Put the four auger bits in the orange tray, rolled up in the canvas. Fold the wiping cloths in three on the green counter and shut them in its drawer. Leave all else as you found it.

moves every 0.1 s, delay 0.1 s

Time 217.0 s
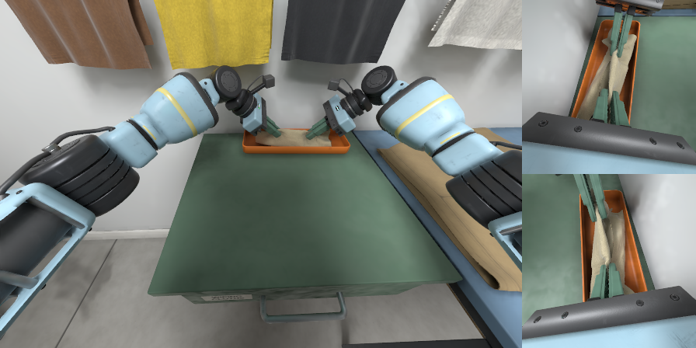C545 R539579373434574515498479598003e590550290 L512576370567572520502525403007e434546295 E500545

R500494500505499500500 L500495500504500500500
R500496500505500500500 L499497500503500500500
R500497500
R500499499502500501500
hold
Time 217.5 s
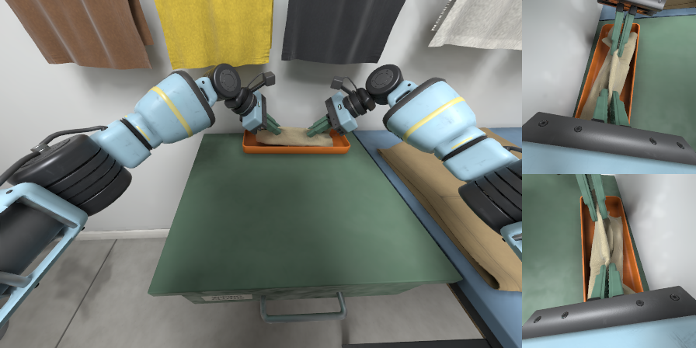C545 R539577372434572520498471596003e595552288 L512574370566571524502530405007e432546295 E500545

hold
hold
hold
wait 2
R501494500503500500500 L500495500504500500500
R501489500506500500500 L500492499507500500500
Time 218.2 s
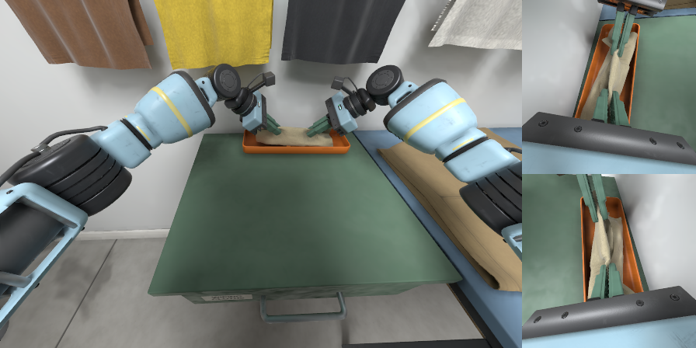C545 R539576372434571522498469595003e596552288 L512573370566570525502532405007e431546294 E500545

R501487499508500500500 L499490499508499500500
R500489499508500501500 L500491499508499500500
R501490499508500501500 L500492498507500500500
R500490498508500501500e513499493 L500493497507500500500
R500490497508500501500 L499493498508500500500
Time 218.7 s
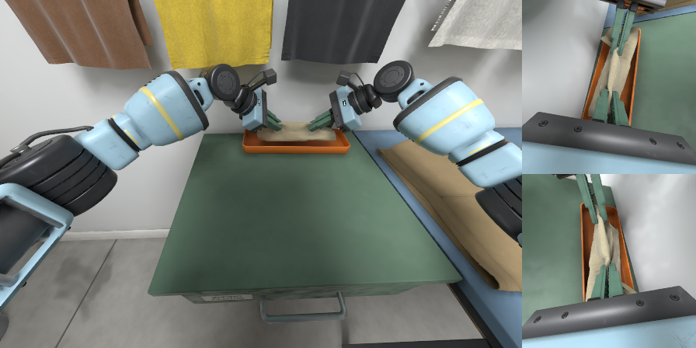C545 R539571372433568531498457590003e600553286 L512569369566567534502544410007e426546294 E500545

R500491497508499501500 L499493497508500500500
R501494497508499501500 L500495497507500500500e489497498
R501495496508500501500 L500496496507500500500
R500496493 L499496493
R498496489500500500500 L497497489500500500500
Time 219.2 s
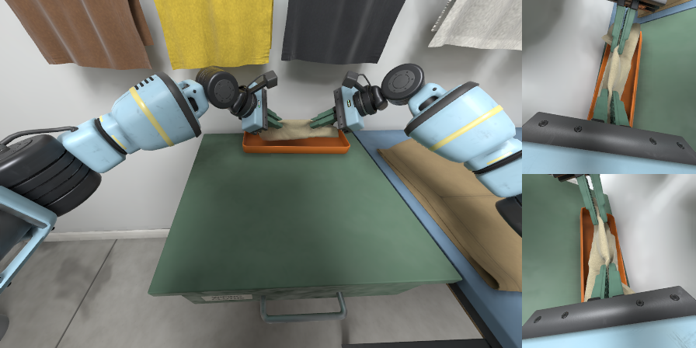C545 R539567370432562540498445583003e607554281 L512567367566562543502556417007e419545293 E500545

R497496484498500500500 L496497484498500500500
R496497479498500500500 L495497479497500500500
R495497475498500500500 L494498475497500500500
R494498474498500499500 L492498474498500500500
R493499474498499499500 L492499474498500500500
